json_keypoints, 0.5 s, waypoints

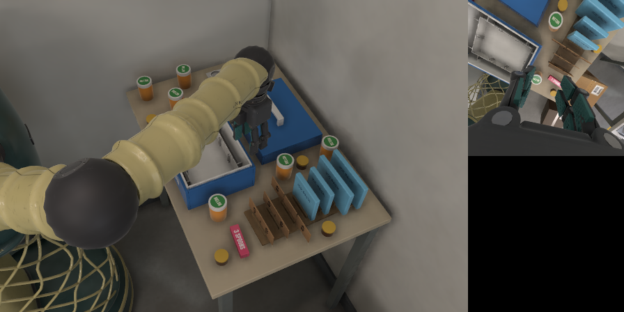R 673 -352 309, 0 0 -100, 14 -99 0, 50. Base. Camera 278 -939 1161, 31 52 -79, 86 -51 0
{"arm": {"points": [673.1, -352.5, 429.3, 668.4, -317.4, 309.4, 678.1, -386.9, 309.1]}, "base": [0.0, 0.0, 0.000]}

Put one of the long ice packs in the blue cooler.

{"arm": {"points": [766.1, -398.0, 384.8, 749.3, -377.1, 264.7, 783.3, -418.8, 264.8]}, "base": [-0.1, 0.0, 0.000]}
